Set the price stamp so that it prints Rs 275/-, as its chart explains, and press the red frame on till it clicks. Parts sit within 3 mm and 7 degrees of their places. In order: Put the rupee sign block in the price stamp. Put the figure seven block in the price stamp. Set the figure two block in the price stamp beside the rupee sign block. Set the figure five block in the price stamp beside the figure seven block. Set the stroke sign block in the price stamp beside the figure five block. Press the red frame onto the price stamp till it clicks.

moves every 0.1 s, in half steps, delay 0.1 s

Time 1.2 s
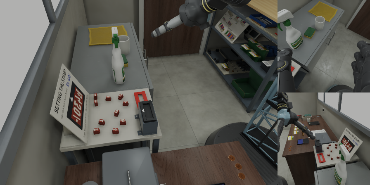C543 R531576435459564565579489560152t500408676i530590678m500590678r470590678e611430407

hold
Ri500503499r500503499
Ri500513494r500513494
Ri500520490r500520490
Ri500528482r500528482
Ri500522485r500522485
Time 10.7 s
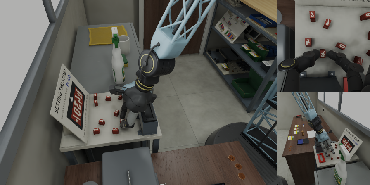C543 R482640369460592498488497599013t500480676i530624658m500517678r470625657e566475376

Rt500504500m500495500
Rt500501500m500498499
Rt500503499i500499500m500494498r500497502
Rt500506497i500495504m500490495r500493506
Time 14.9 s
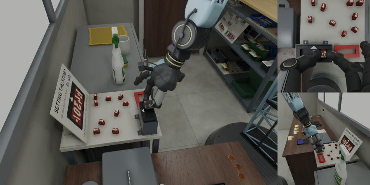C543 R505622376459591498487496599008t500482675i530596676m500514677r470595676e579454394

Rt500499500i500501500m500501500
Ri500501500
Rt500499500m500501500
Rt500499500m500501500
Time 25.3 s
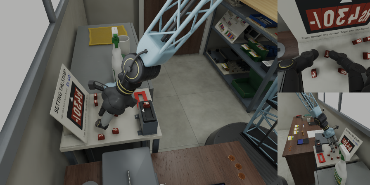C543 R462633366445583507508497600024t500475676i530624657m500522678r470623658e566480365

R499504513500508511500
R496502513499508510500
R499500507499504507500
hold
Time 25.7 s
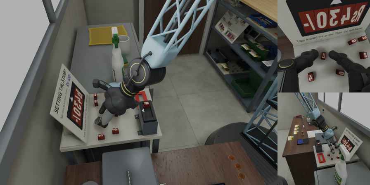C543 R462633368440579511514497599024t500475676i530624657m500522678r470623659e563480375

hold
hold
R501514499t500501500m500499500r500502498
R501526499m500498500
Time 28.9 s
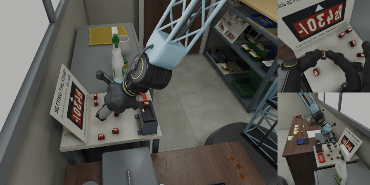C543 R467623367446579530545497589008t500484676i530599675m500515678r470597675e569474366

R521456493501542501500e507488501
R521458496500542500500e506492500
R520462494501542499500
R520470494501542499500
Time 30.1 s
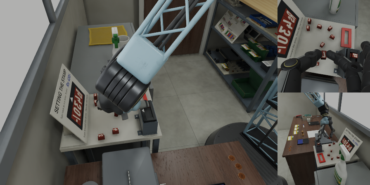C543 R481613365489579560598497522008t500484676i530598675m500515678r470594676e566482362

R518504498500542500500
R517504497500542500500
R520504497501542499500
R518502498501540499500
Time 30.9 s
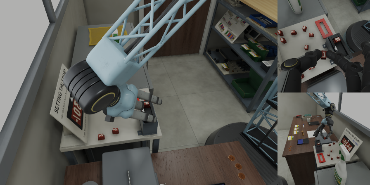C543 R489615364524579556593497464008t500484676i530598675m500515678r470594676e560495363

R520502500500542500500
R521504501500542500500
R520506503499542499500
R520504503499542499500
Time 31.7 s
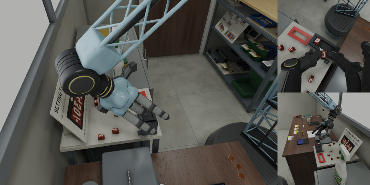C543 R498616363551579534557497418008t500484676i530598675m500515678r470594676e555499371

R523502503499542499500
R523502503499540499500
R520502503499536499500
R516502501500530500500
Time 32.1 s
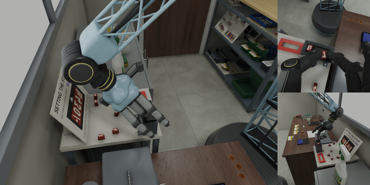C543 R503617363559579518533497406008t500484676i530598675m500515678r470594676e554498377

R511502500500522500500
R508500500500516500500
hold
hold
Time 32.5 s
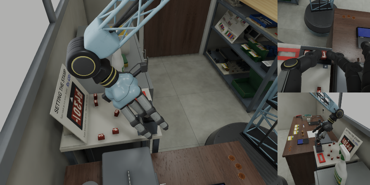C543 R504617363561579511521497402008t500484676i530598675m500515678r470594676e554496380

hold
hold
R500504500
R501508499500502500500
R501512496
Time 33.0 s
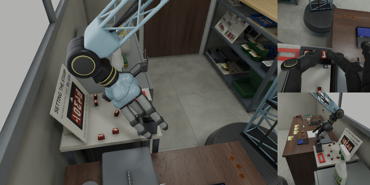C543 R504618363561579511521497402008t500484676i530598675m500515678r470594676e554497380

R501510496500502500500
R501510499
R500510500
R499512501
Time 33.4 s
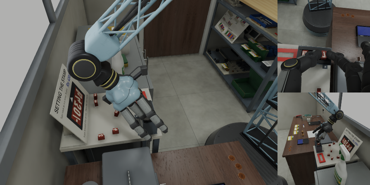C543 R505620362561579510520497402008t500484676i530598675m500515678r470594676e554498380

R500512500
R501512501
R501512501
R500512500
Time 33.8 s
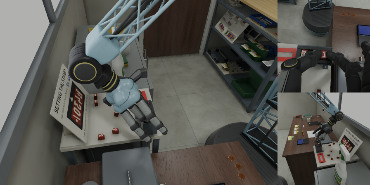C543 R505622362561579510520497402008t500484676i530598675m500515678r470594676e553500380

R500500500
hold
hold
hold
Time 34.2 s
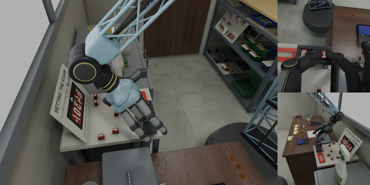C543 R505622362561579510520497402008t500484676i530598675m500515678r470594676e553500380

hold
hold
Rt500505499m500491497
Rt500501500m500498500
Rt500499500m500501500
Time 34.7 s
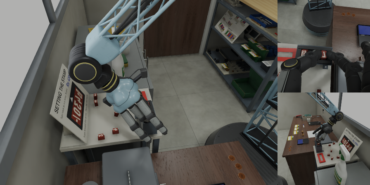C543 R505622362561579510520497402008t500483676i530598675m500515678r470594676e553500380

hold
Rt500499499m500501499
Rm500501500
Rt500496500i500503498m500504500r500504498
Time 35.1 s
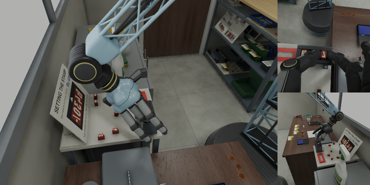C543 R505622362561579510520497402012t500481676i530598675m500517678r470594676e553500380

Rt500492500i500513492m500508500r500513493
Rt500493500i500519488m500509500r500522488
Rt500496500m500508500r500519489
Ri500514489r500512492
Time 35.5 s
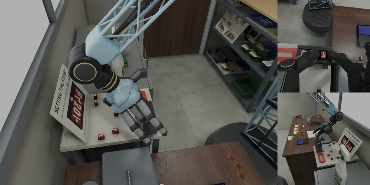C543 R505622362561579510520497402023t500476676i530608669m500522678r470606670e553500380

Ri500509492m500501500r500510492
R500496500i500507494m500498500r500508494
R499488499499500501500m500497500
R493478499i500502498r500503498
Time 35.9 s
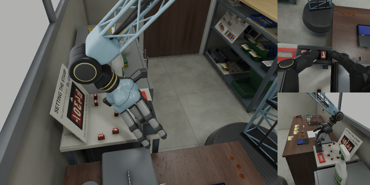C543 R505622362561579510520497402027t500475676i530623658m500525678r470623658e553499380

R482472496499500507500m500498500r500501499
R466474492497500514500
R448486485495500523500i500501500
R431504482493500530500r500503497
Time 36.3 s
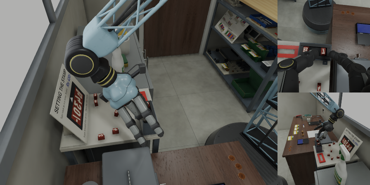C543 R500617361555583509520497402025t500475676i530624657m500523678r470622659e555495380

R418526478490500535500
R409540475490500538500
R409548475491500541500
R409548475491500541500
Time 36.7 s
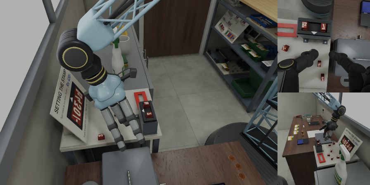C543 R482623357535594504521496402025t500475676i530625657m500523678r470622659e554498380

R421542478490498538500
R433536482492498531500
R449530486495500526500
R463520489496500518500
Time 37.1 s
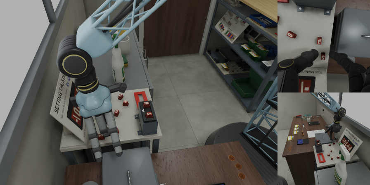C543 R466631353513599499522496403025t500475676i530625657m500523678r470622659e552501380

R482508493
R493502499
hold
hold
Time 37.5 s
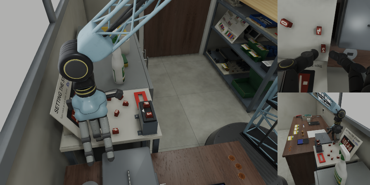C543 R463633351507600498522496403025t500475676i530625657m500523678r470622659e552502379

R501512499499502501500t500503500m500498500r500502498
R503526500t500502499
R503532500500502500500t500505498i500497502m500493498r500499500
R501528499t500501500i500500499m500499500r500503497
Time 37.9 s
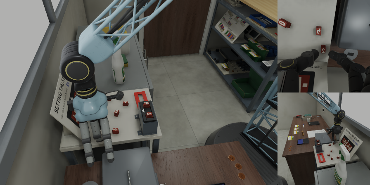C543 R463636351506600497521496402021t500476676i530625657m500521678r470621660e552504380

R501522499t500502500i500500499m500498499r500503497
R500516500t500499501i500502498m500502501r500506495
Rt500501500i500501500m500498500
Rt500499501i500501500m500502501
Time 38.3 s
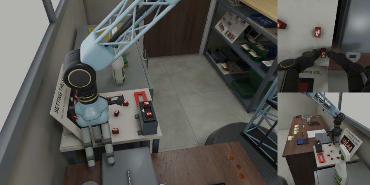C543 R463640351506600497521496402018t500478675i530624657m500519677r470621661e551506379

Rm500501501
hold
Rt500502500m500499500
Rt500505500m500495500
Rt500506500
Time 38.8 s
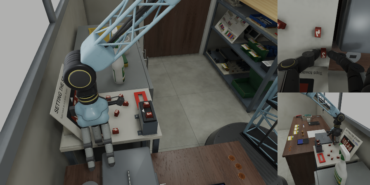C543 R463640351506600497521496402017t500479676i530625657m500519678r470624657e551506379

Rt500505500m500495500
Rt500505500m500495500
Rt500502499m500497499
Rt500504498i500498502m500493497r500498501
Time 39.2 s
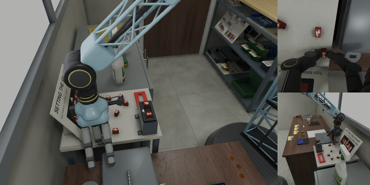C543 R463640351506600497521496402010t500483676i530625657m500516679r470624657e551506379

Rt500507497i500494505m500489495r500494505
Ri500491508m500488495r500492506
R500490500t500508497i500492507r500492506
R500480500i500492506r500492506
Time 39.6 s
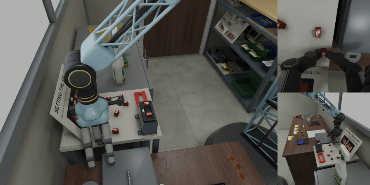C543 R463640351506600497521496402008t500483676i530617664m500515678r470617663e551506379

R500466503500498500500i500492506r500492505
R500460506500494500500i500494504r500492505
R500464511500484500500r500492505
R500476517500474500500r500492505
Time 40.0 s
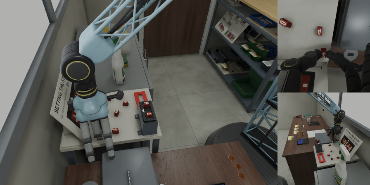C543 R463633352506600498526496404008t500483676i530606671m500515678r470607669e552501381

R499484524500466500500i500502499r500492505
R499488530501462499500r500491504
R500490531501460499500r500493504
R500490528500458500500
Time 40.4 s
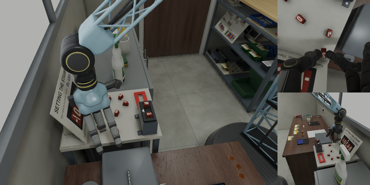C543 R463630357507600499547496412008t500483676i530606672m500515678r470598674e552499384

R500490528500460500500e502490518
R499490530500460500500
R500490528500460500500
R500488528500458500500
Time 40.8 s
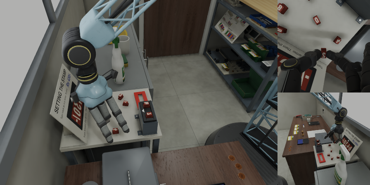C543 R463628363506600501570496429008t500483676i530607671m500515678r470596676e553497388

R502488530500460500500
R500490528501460499500
R499490530501460499500
R499490530500458500500
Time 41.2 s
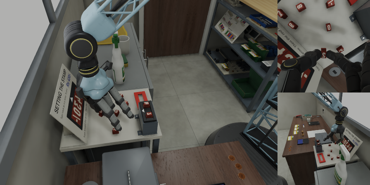C543 R463626370506600503589496456008t500483676i530607671m500515678r470596676e553495395

R500490528500458500500
R500490528500460500500
R500488528500460500500
R500490531500460500500
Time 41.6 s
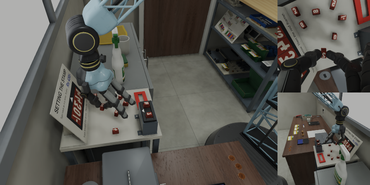C543 R463624376504600505599496484008t500483676i530607671m500515678r470596676e553493401

R502498530500460500500
R500510528500460500500
R500524528501460499500
R502534530501460499500e491524544
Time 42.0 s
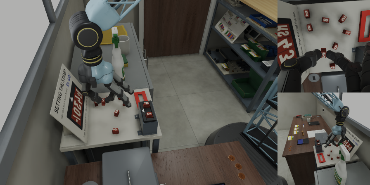C543 R463625382503600506599496512008t500483676i530607671m500515678r470596676e553493406

R500536525500464500500e491530555
R500532523499468501500e491536569
R502526516500476500500e495540571
R500516511500484500500e496536564
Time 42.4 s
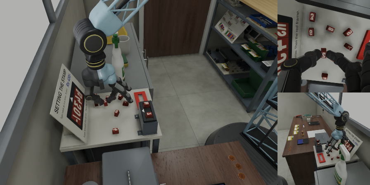C543 R463632386502600507594496535008t500483676i530607671m500515678r470596676e552500419

R500508508500492500500e499522538
R500502503499496501500
hold
hold
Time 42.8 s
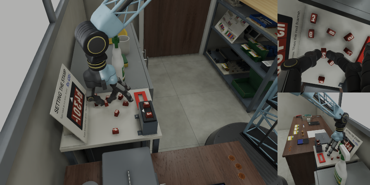C543 R463633387501600506592496539008t500483676i530607671m500515678r470596676e552503424

R499514499
R500526497
R500532497
R500524497
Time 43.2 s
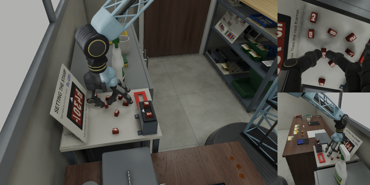C543 R463637387501600506592496539008t500483676i530607671m500515678r470596676e551506423

R501518499
R501512499
R501506501
hold
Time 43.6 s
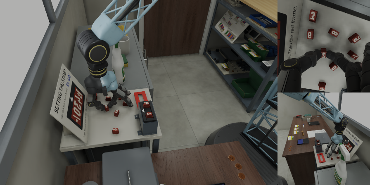C543 R463640387501600506592496539008t500483676i530607671m500515678r470596676e550507423

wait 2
R500500500t500504499i500501500m500494498
Rt500501500m500499500
Rt500499500m500501500
Ri500500501
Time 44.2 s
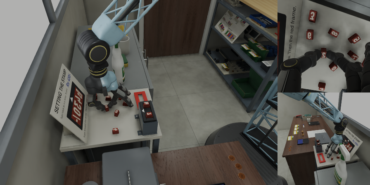C543 R463640387501600506592497539009t500483676i530606671m500515678r470596676e550507423

Rt500499499i500500501m500501499
Rt500498500i500499501
Rt500494500i500502499m500505500r500502499
Rt500493500i500510493m500506500r500515491
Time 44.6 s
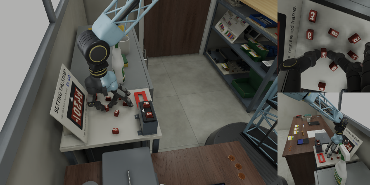C543 R463640387501600506592497539012t500481676i530606672m500517678r470596676e550507423

Rr500521487
Rt500497500i500514489r500520487
Ri500510492r500515489
Ri500509492r500510492
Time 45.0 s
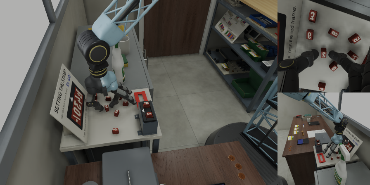C543 R463640387501600506592497539024t500475676i530617663m500523678r470616664e550507423

R500494500
R500484500
R500470500i500505496
R500460500501504499500r500501499
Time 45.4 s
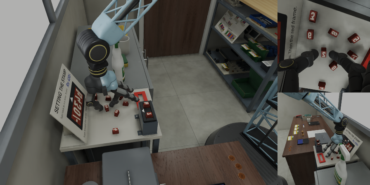C543 R463638387501600506592497539025t500475676i530621661m500523678r470624658e551505423

R500456500501512499500i500504496
R499460499503524500500i500501499
R500462500504532501500
R501466499504536501500
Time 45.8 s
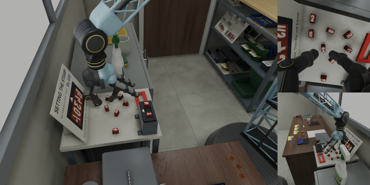C543 R463630387502600507596496528025t500475676i530625657m500523678r470624657e552500421

R500468500504538501500
R500472500504540501500
R500484500504540499500
R499496499504540499500
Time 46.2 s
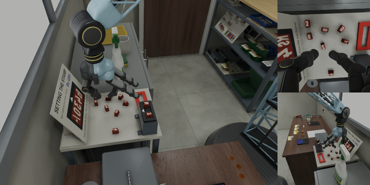C543 R463624387503599510600497500025t500475676i530625657m500523678r470624657e553496417

R499508501504540499500
R499512499506540500500
R500512500506538500500
R500512500504538499500
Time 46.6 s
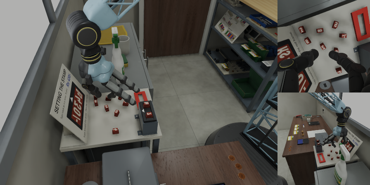C543 R463625387507599511596496472025t500475676i530625657m500523678r470624657e552499413

R500512500504540499500
R499512501504540499500
R497510500504540499500
R500512500503538497500
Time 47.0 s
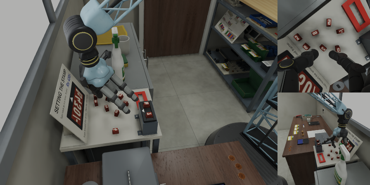C543 R462627387512599512584496446025t500475676i530625657m500523678r470624657e550502410

R500512500503538497500
R499512501503540497500
R500510503503540497500
R499512501503540497500
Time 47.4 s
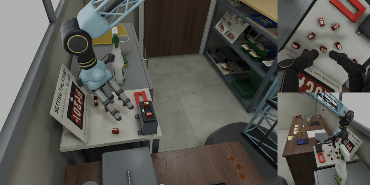C543 R462630387517598510566496425025t500475676i530625657m500523678r470624657e549507408

R500512500503536497500
R500510500503532497500
R500508500501526499500
R499506501500520497500
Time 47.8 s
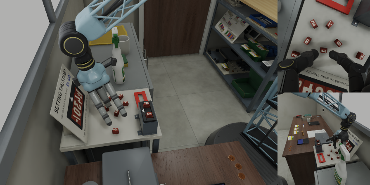C543 R462632387521598507547496412025t500475676i530625657m500523678r470624657e548510407

R501504501500512497500
hold
R500498500
hold
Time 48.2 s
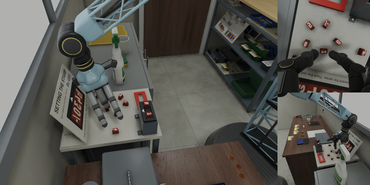C543 R463633387523597505538496408025t500475676i530625657m500523678r470624657e547512407

hold
R499512499
R500524497
R500530497
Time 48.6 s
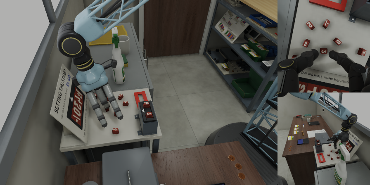C543 R462634387523597505538496408025t500475676i530625657m500523678r470624657e547514406

R500526500
R500520500
R500514500
R500508500
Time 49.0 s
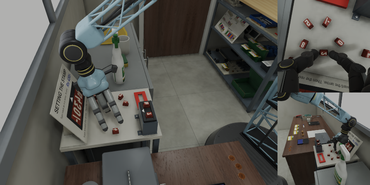C543 R462639387523597505538496408025t500475676i530625657m500523678r470624657e546517406

hold
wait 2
Rt500504500m500497500
Rt500505500m500496500
Rt500505500m500496500
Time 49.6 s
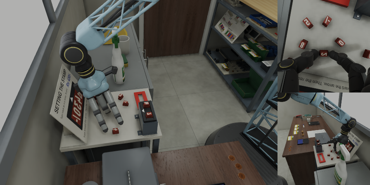C543 R462640387523597505538496408022t500476676i530625657m500522678r470624657e546518406

Rt500505500m500496500
Rt500505500m500496500
R500500500t500501500m500499500
Rt500503499i500498502m500495498r500498502
Rt500505497i500494505m500490496r500493506
